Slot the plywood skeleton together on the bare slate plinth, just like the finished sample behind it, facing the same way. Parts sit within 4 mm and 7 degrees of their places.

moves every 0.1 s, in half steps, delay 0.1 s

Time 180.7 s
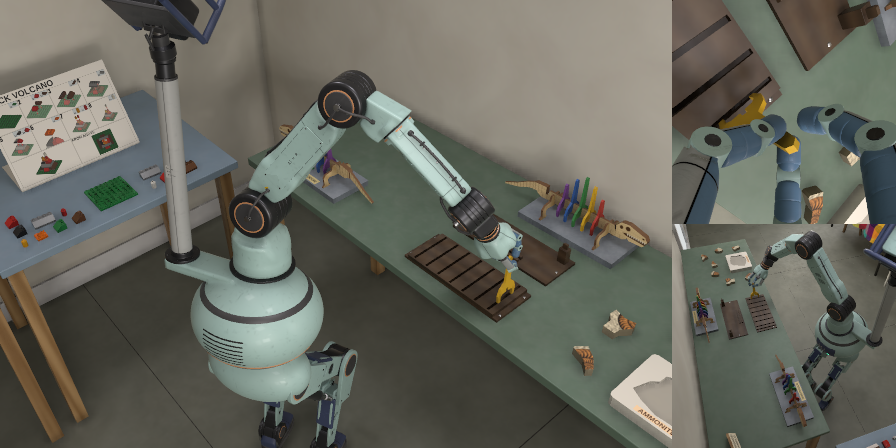C539 R582789567545585529585470456009t500493647i517510647m493509645e491687585

R500484500
hold
hold
hold
R498486506
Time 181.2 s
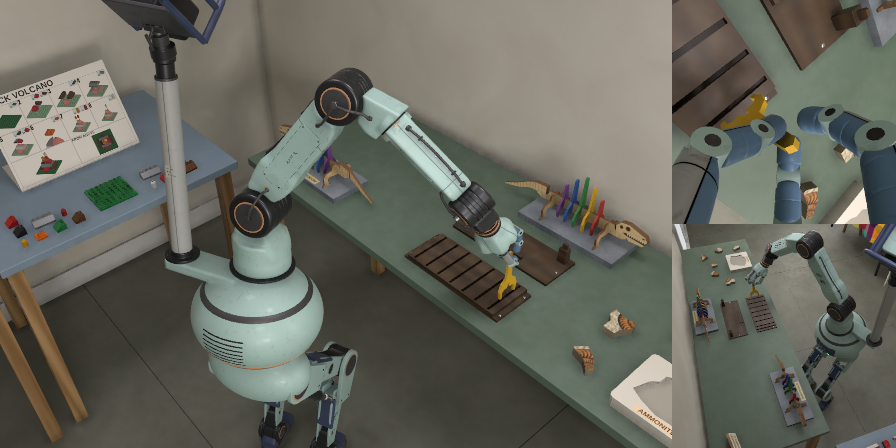C539 R582786567545585529585470456009t500493647i517510647m493509645e490686585

R494472517
R483468539
R475474561
R467474582
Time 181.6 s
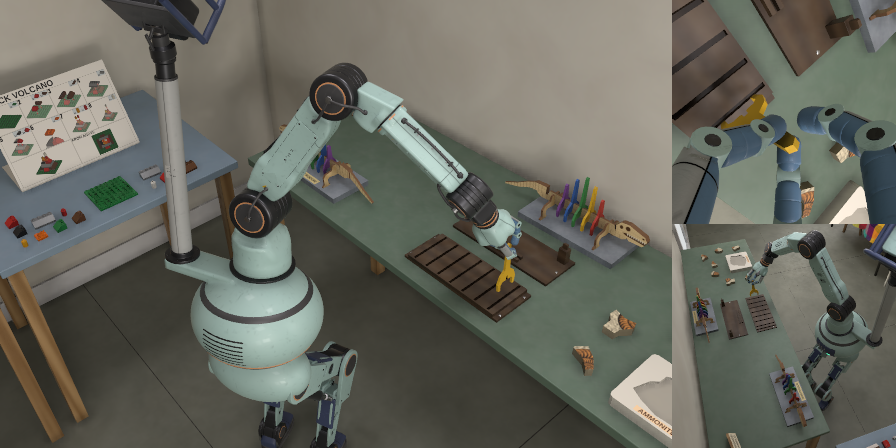C539 R580781571545585529584470456009t500493647i517510647m493509645e486683588

R462474595
R460472600
R460472600502500501500
R461472599
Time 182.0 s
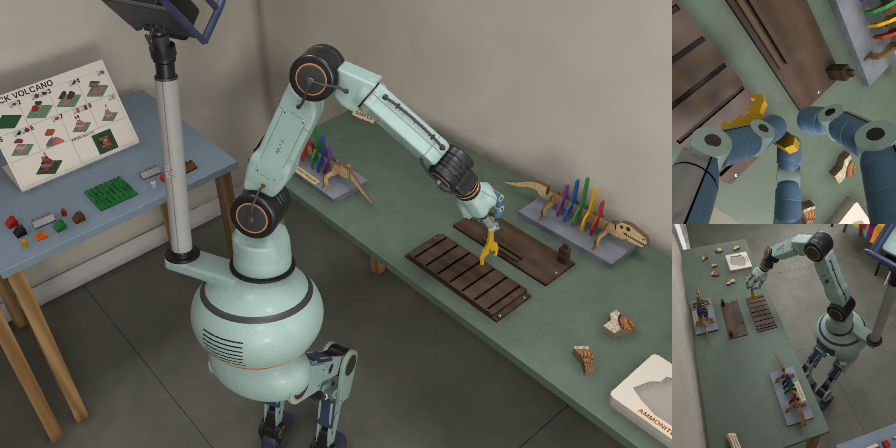C539 R573775590545585528584470456009t500493647i517510647m493509645e475677599

R461472599
R460472600
R458474600
R456474599
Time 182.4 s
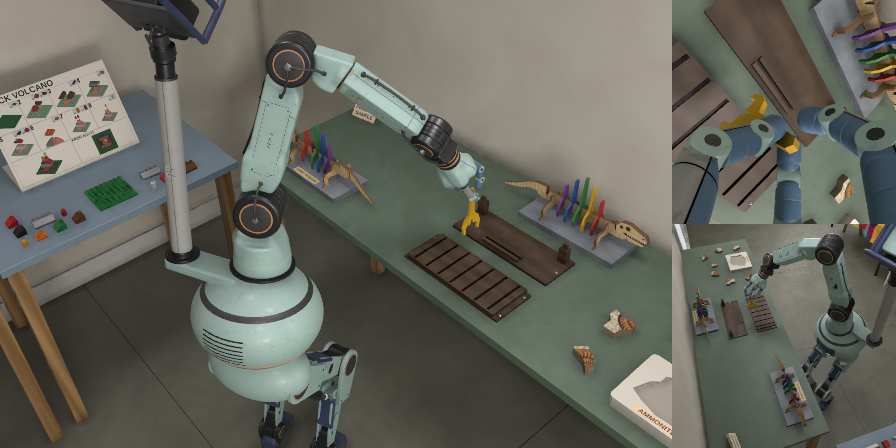C539 R564769612545584529584470455009t500493647i517510647m493509645e461673607

R455472596502500501500
R451472595
R448472594
R445474590
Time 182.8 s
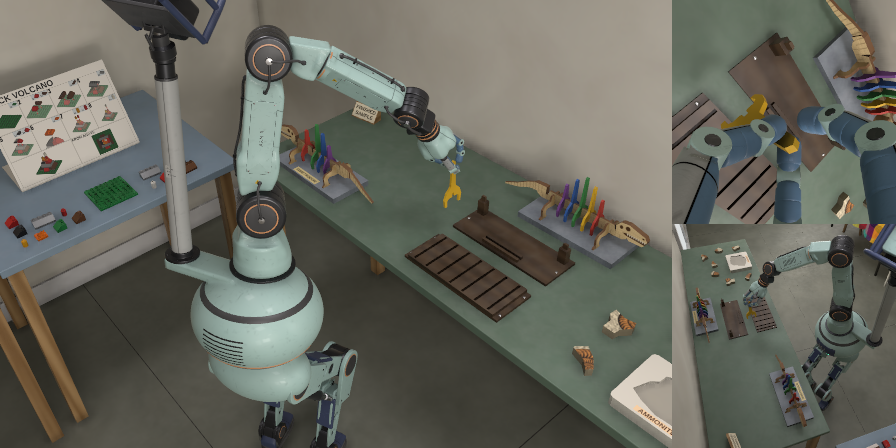C539 R554764633545584529584470455009t500493647i517510647m493509645e448671609

R441476589
R437476587
R436476585504500501500
R432476584
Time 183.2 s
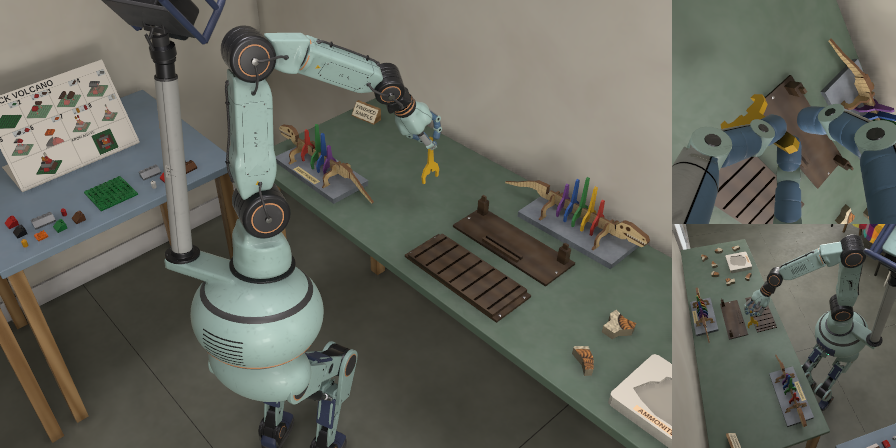C539 R541758652545585528584470455009t500493647i517510647m493509645e438670606

R427478581
R424478576
R423478574
R420480570
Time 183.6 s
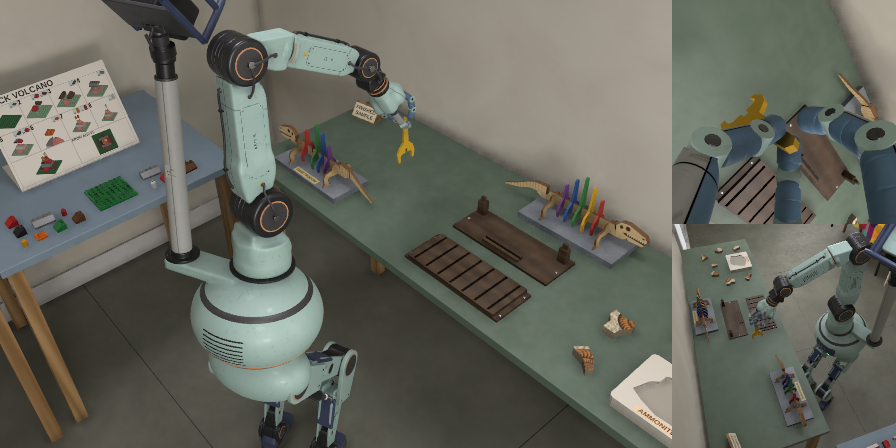C539 R525753670545584529584470455009t500493647i517510647m493509645e434669600

R416482569503500503500
R413482566
R412482563
R410482562
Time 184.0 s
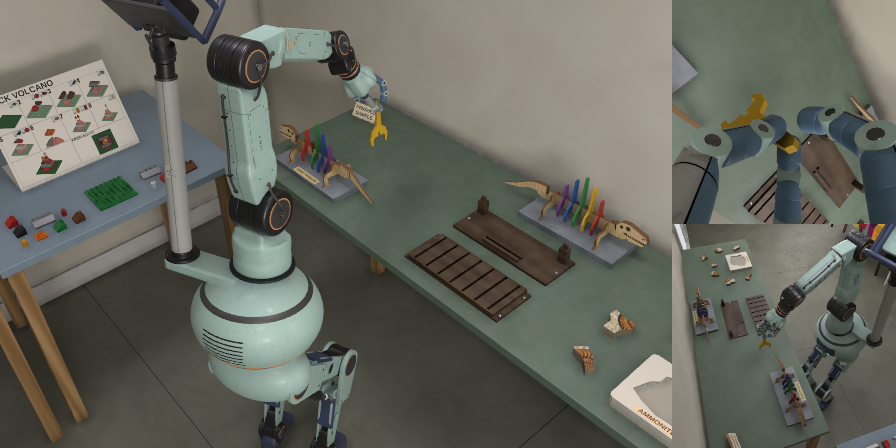C539 R507749685545584530584471455009t500493647i517510647m493509645e436669596

R408484562
R411484561
R408484562
R408484562
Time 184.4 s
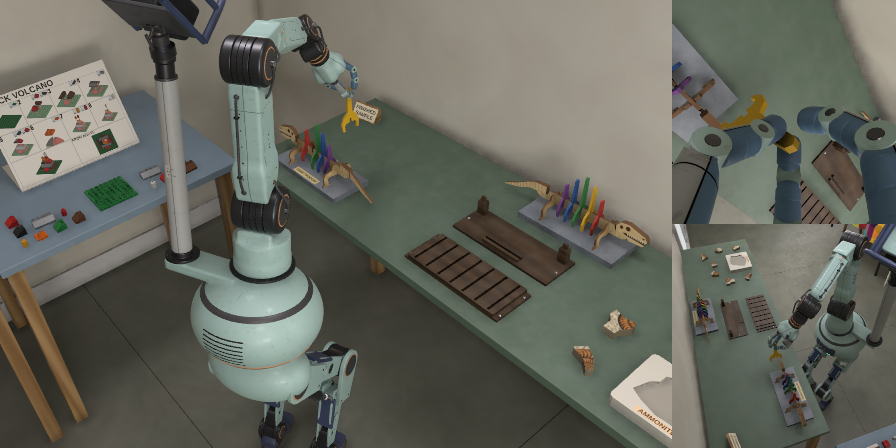C539 R487745698545584530584471455009t500493646i517510647m493509645e441669598

R411488561502500501500
R420502553
R432522545501500503500
R451548533
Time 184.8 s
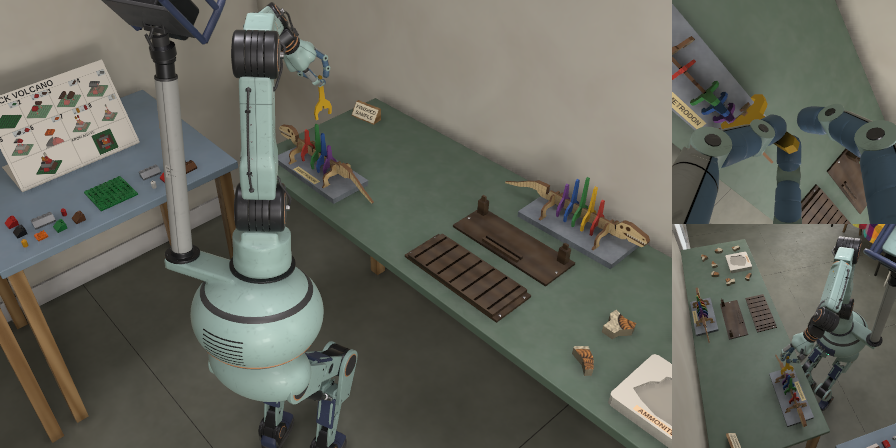C539 R468743711545584530584471454009t500493646i517510647m493509645e444670607

R471570521
R486582510
R495588502
R500588500
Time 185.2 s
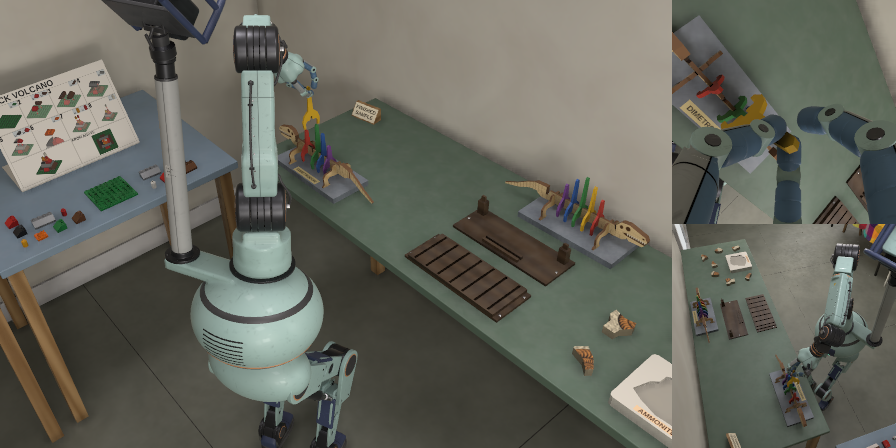C539 R461756716544584530584472454009t500493646i517510647m493509645e443672617

R500586500
R500570500
R500548500
R501526498
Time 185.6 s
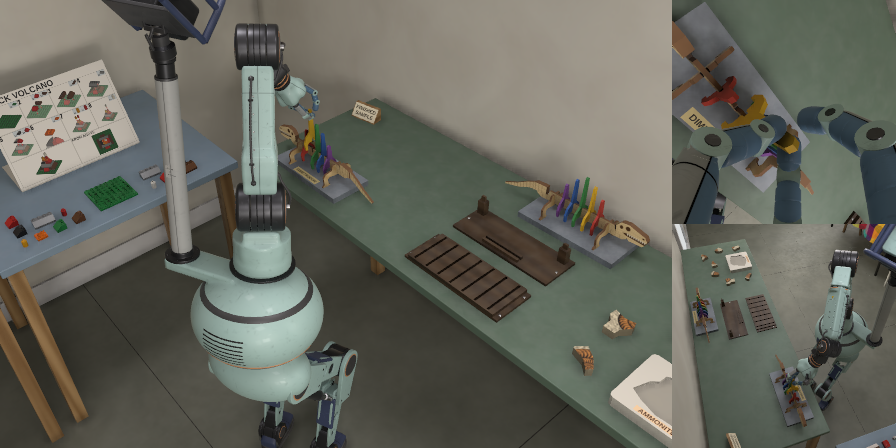C539 R461774716544584530584472454009t500493646i517510647m493509645e442674624

hold
R500500500
hold
hold
R500504500
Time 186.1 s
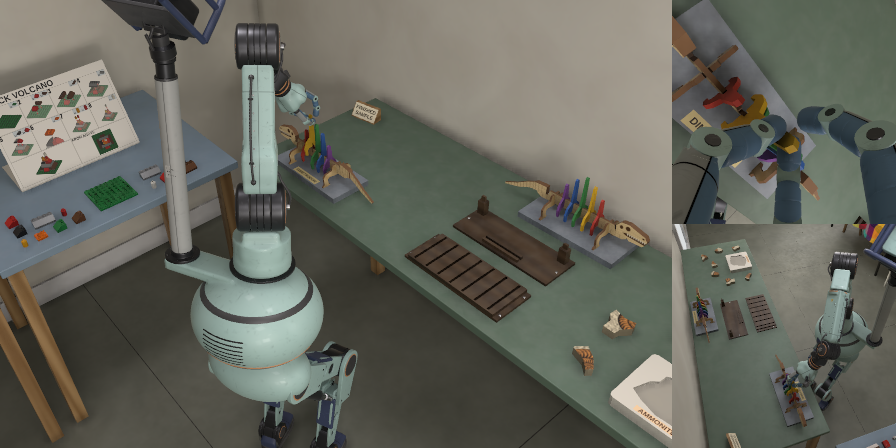C539 R461778716544585530585472454009t500493646i517510647m493509645e442675626

R500510500502500501500
R500510500
R500508500
R500508500
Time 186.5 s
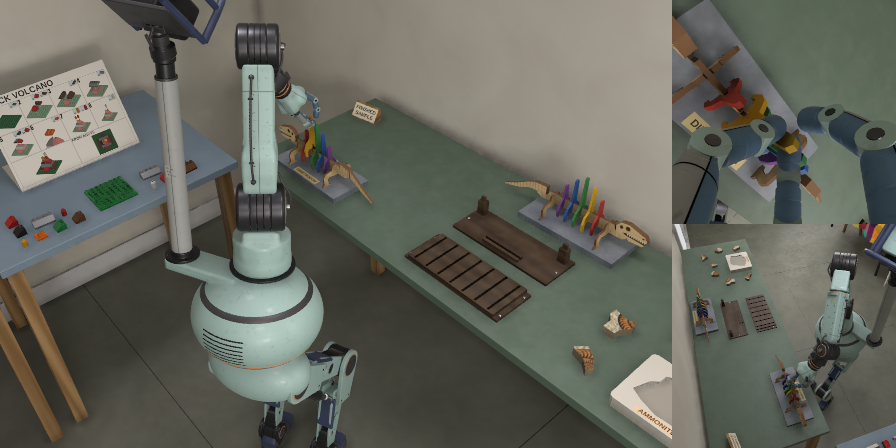C539 R461779716544584531585473454009t500493646i517510647m493509645e442675627

R500510500
R500514500
R500518500
R500518500
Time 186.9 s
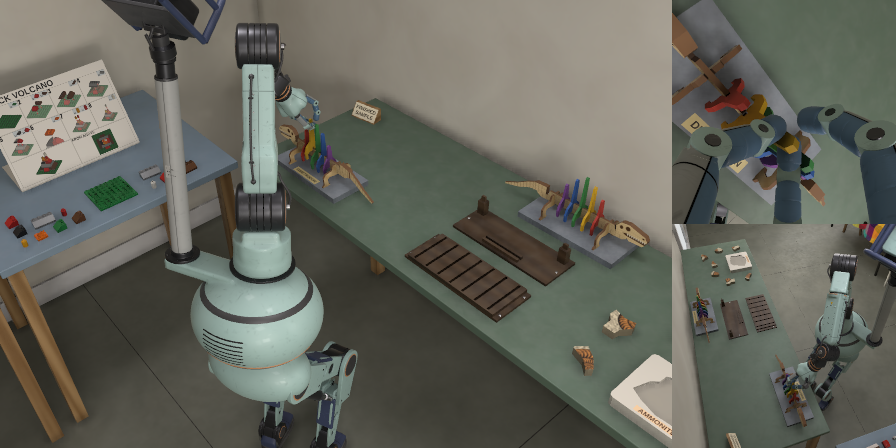C539 R461782716544584531585473454009t500493646i517510647m493509645e442676628

R500516500
R500516500
R500518500
R500514500
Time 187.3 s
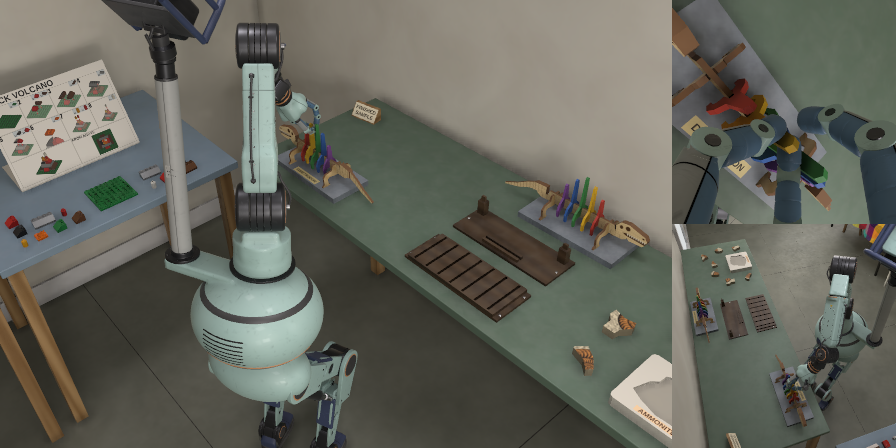C539 R461786716544584531585473454009t500493646i517510647m493509645e442677630

R500508500
hold
hold
Rt500499500m503494498
Rm501498499
